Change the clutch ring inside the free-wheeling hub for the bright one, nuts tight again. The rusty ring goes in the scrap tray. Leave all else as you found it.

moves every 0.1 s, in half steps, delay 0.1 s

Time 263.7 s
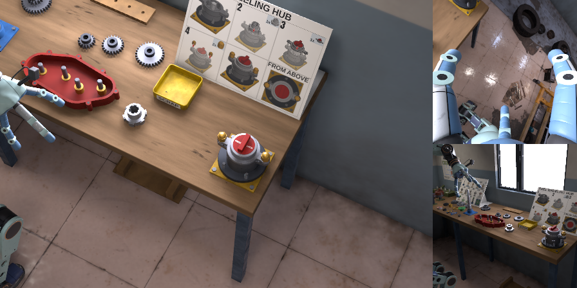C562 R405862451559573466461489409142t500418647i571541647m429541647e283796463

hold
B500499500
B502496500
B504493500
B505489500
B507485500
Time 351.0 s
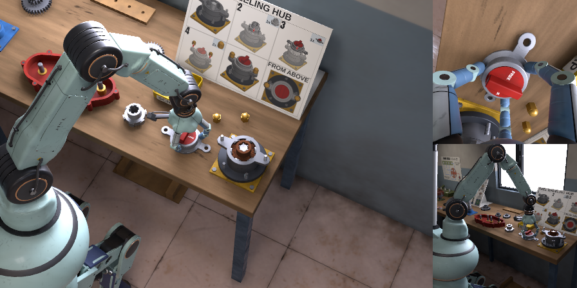C562 R485952495500600500547500588073t500455646i538522646m461523646e438818474

R507440495509498484500t500495500i505503500m495503500
R516424488517496472500m498501500
R541416475516498466500
R567418466512500471500
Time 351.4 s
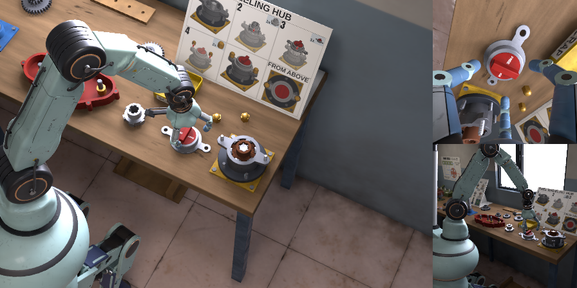C562 R487939494511599507545489588087t500448646i544525646m455526646e428810468

R587428459505502483500
R599438454498504493500
R606456452492504506500
R609472452489504519500
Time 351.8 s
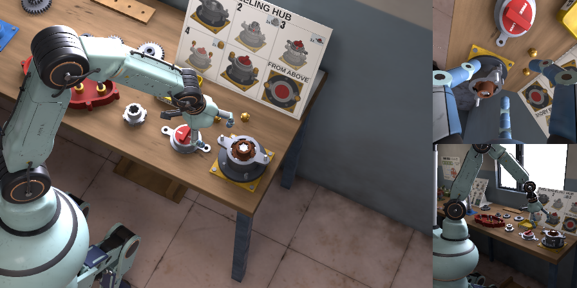C562 R505923485525596511544478587087t500448646i544525646m455526646e425806461

R595500458485502532500
R569522470486500538500
R539532483490500526500
R512532495
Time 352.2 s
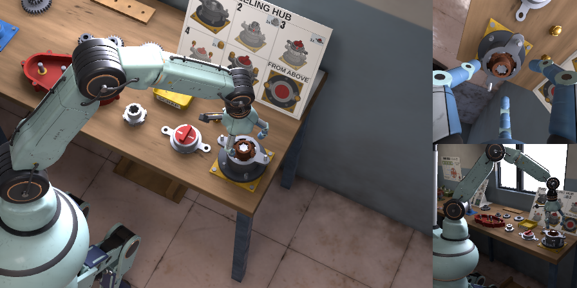C562 R524922476504600502548497588087t500448646i544526646m455526646e445818461

R497520500
hold
hold
hold
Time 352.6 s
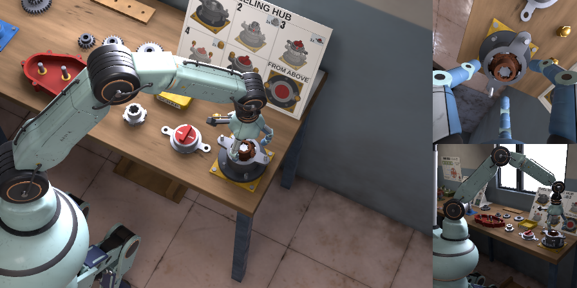C562 R525927475500600500548500588087t500448646i544526646m455526646e449822462

R500510500500498500500t500506500i495497500m505497500
R500520500t500512500i489494500m510494500
R500526500t500512500m510494500
R499526502t500512500i490494500m510494500
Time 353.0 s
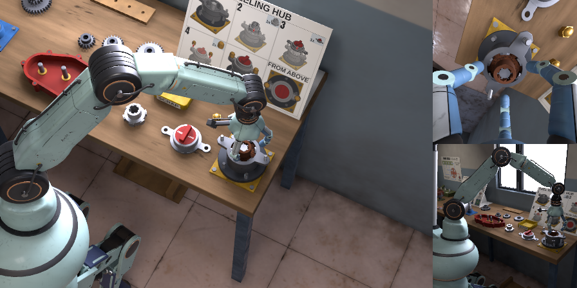C562 R525929475500600500547500588072t500456646i538522646m461523646e450823462

R499520502t500511500i490494500m510494500
R500512500t500511500i490494500m510494500
Rt500511500i490494500m510494500
Rt500510500i490495500m510494500
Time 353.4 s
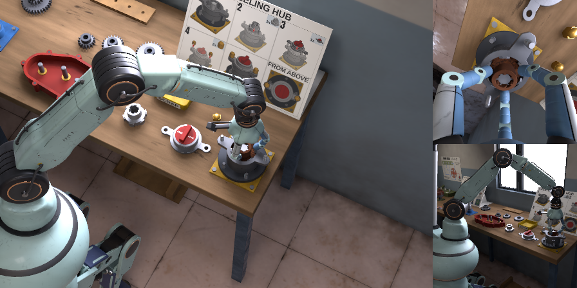C562 R525933475500600500547500588045t500470646i527515646m473516647e452825463

Rt500505498i493496497m507496497
Rt500514494i483490491m517490491
Rt500523488i472483482m527484482
R500498500t500525488i471483481m528484482
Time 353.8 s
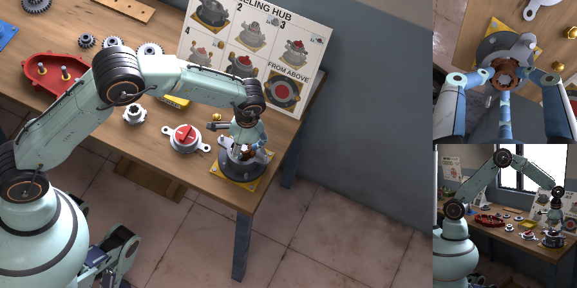C562 R525933475500600500547500588036t500473646i523513646m478513646e452825463

R500492500t500519491i478487487m521488488
R500484500i478486487m521487488
R500468500t500521490i475484485m524485486
R500454500t500523488i472482482m527484483
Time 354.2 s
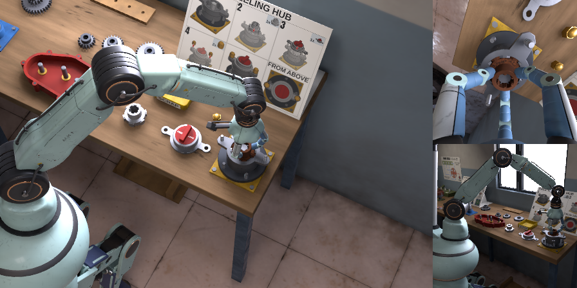C562 R525932475500600500547500588036t500474646i522513646m478513645e451824462

R500442500
R496432505500500497500
R475438529505500483500
R450454557512498468500
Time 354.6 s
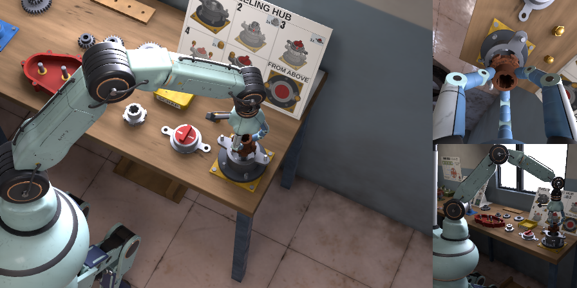C562 R525919477503600501547498588035t500474645i522513645m478513645e447820461

R433472580517498465500
R428486588518498468500
R427500593517498478500
R428506594516498488500
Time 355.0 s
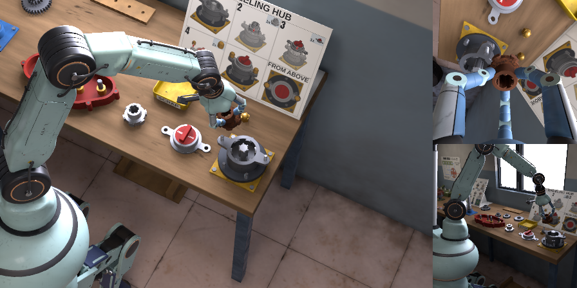C562 R511915494527595512543477587035t500474645i522514645m478513645e427807462

R428510594512498495500i473481482
R428512594509498502500
R432518592502496513500
R435524592497496519500
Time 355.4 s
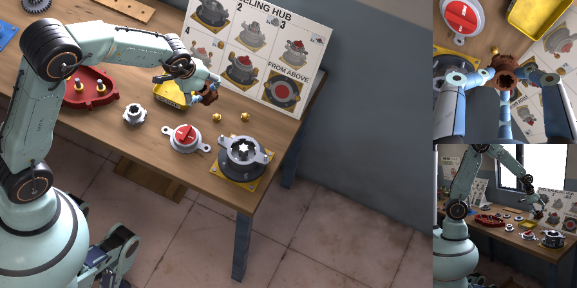C562 R496918515529594520541469586035t500474645i522513645m478513645e419805465

R437534594489498525500
R441542586483500528500
R456550565476502530500
R473554543475504529500
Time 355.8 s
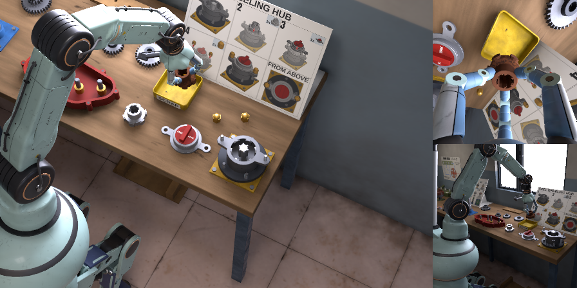C562 R482927534511599510545486588035t500474645i522513645m478513645e423811476

R490546521484504518500
R496534507493502508500
R498516499
Ri473480482
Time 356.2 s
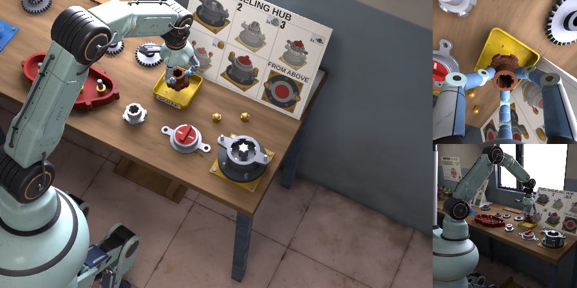C562 R479936537500600499548501588035t500474645i522513645m478513645e430821487

hold
hold
R499510502
R499524504
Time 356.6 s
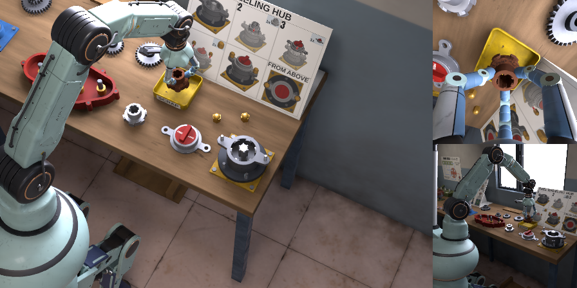C562 R479937537500600500548500588035t500474645i523512645m478513645e430822487

R499536504
R500536503
R498530499
R500516500
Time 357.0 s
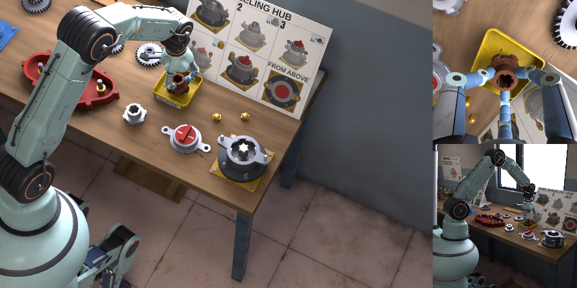C562 R479945538500600499547501588035t500474645i523512645m478513645e432825490

R500508500
R500504500
hold
Rm526484484
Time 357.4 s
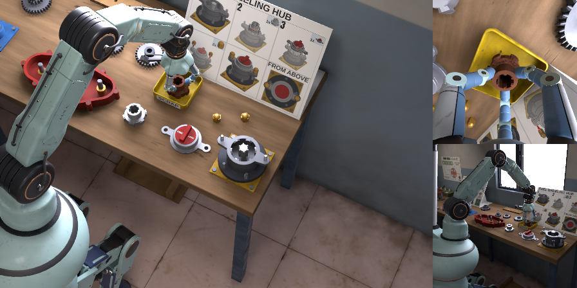C562 R479947538500600500547500588035t500474645i523512645m478513645e433827491

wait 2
R500502500t500512495i485490492m514491493
R500500500t500499500i499500500m501500500
R498496499t500498500i502501500m498501500
R500490497t500497500i504502500m497502500
R500476500t500490500i510505500m491506500
R497464497503502497500t500480501i521512500m480512500
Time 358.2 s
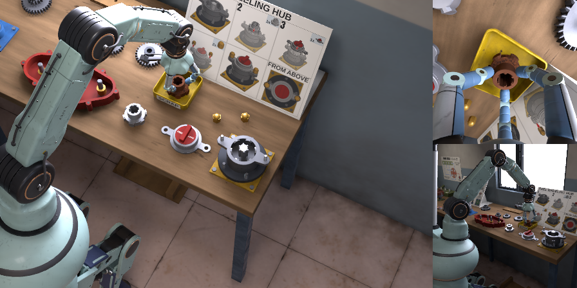C562 R479945538500600500547500588042t500470645i526514646m475514646e433826490

R481458486516506488500i517510501m483510501
R458458469528510477500i510506501
R434468451530514478500t500496500
R418484439523516486500
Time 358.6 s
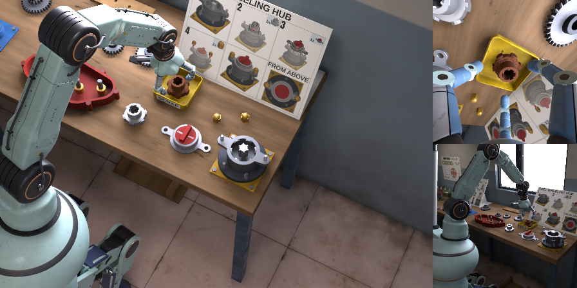C562 R473937534512598514551482584082t500452646i543524647m458525646e425815482

R413500435512516495500
R415510436502516504500
R428516448491516513500
R443520458483516520500
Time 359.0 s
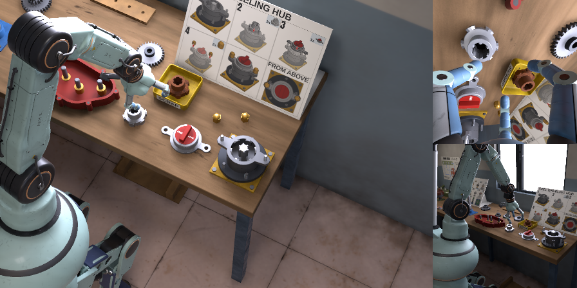C562 R455937520516597519561475575083t500451646i543524647m457525647e413805470

R466520475476516524500
R482518487472516526500
R493512496480510517500
hold
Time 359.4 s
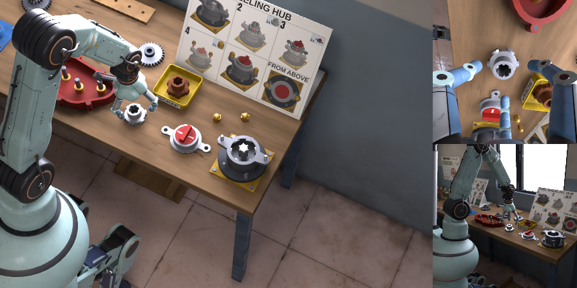C562 R448941515501600501572498570083t500451646i543524647m457525647e414806473

hold
hold
R500510500t500506500i495497499m505497500
R497522500t500512500i490494499m510494500
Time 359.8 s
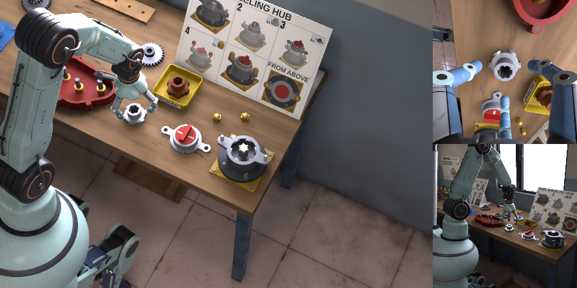C562 R448941515500600500572500570082t500451646i543524647m457525647e415807475

R497526500t500512500i490494500m510494500
R498524499t500512500i490494500m510494500
R498518499t500512500i490495500m510494500
R500512500t500512500i489494500m510494500
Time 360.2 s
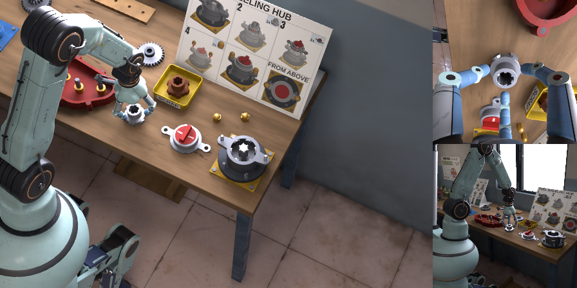C562 R447947514500600500572500570055t500466647i531518647m468518647e418810478

Rt500511500i490494500m510494500
Rt500505500i495497500m505497500
Rt500502499i499499499m501499499
R502500501t500511495i486492494m513492494
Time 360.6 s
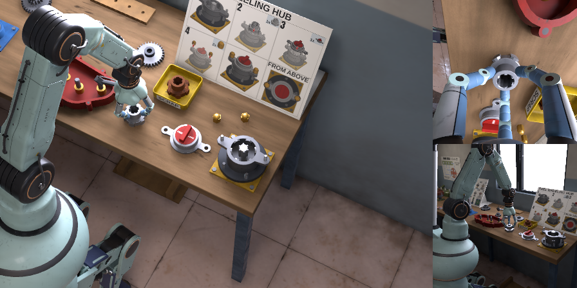C562 R447947514500600500572500570039t500474647i525514647m476514647e418810479

R502496501t500521490i474485486m525486486
R502488501501498498500t500528485i467481478m532482479
R504470495509492492500t500527486i468482479
R511450491517488486500
R527432481519488482500t500525487m532482480
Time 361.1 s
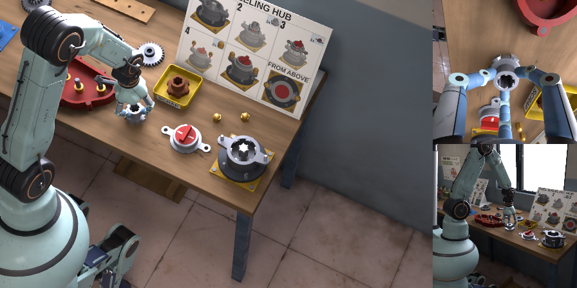C562 R448945515502600503570496571035t500476646i523513646m477513646e417808476

R546424471517488480500i468481479
R567428463514492481500
R581436456510496479500
R589444453506496481500
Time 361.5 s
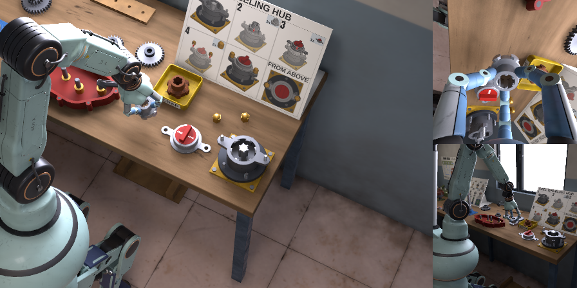C562 R458930509515597516562478575035t500476646i523513646m477513646e408801462

R593450451500496484500
R596458451495498488500
R599464451494498489500
R600468449491496495500
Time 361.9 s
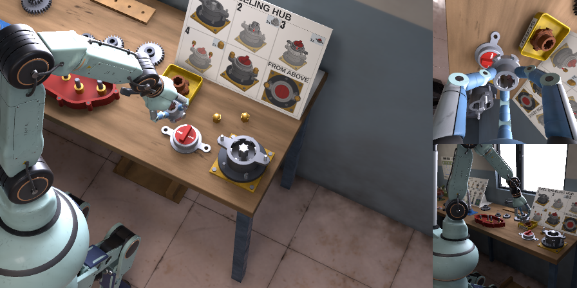C562 R478919499526595518557470576035t500476646i523513646m477513646e407799457

R601472448489494501500
R603476449485492505500
R606480449484492510500m532484480
R607486447484492518500
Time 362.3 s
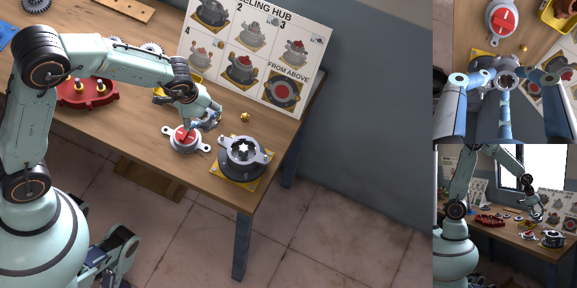C562 R500914488525596512553476581035t500476646i523513646m477513646e417802459

R604494451485490524500
R585510460486490525500
R563524470489492525500
R533530484494494516500
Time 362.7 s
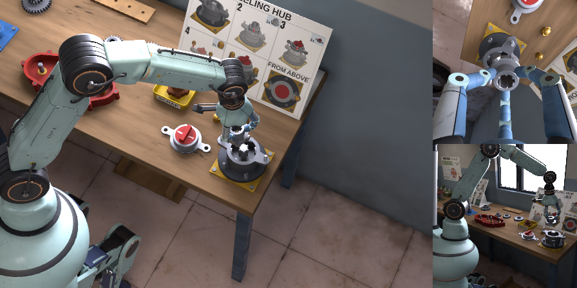C562 R521913477507600502549494587035t500476646i523513646m478513646e439813461

R510526495
R499514502
Ri467483479m531482480
hold
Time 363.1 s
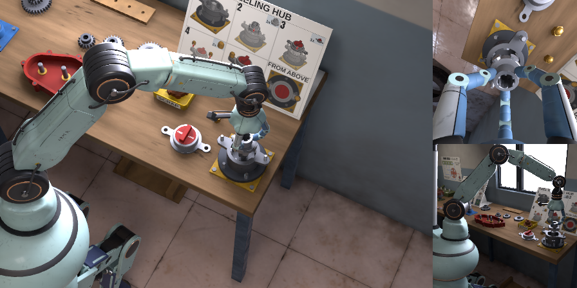C562 R525920475500600500547500588035t500476646i523513646m478514646e447820461

hold
R498502499500504500500
R497510497500508500500
R497514497
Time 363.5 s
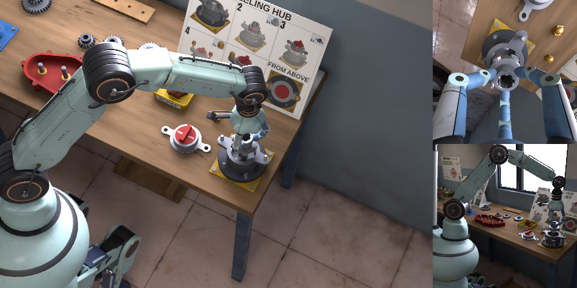C562 R525920475500600500548500588035t500476646i523513646m477513646e447820461

R498514499
R500518500
R500522500
R500528500
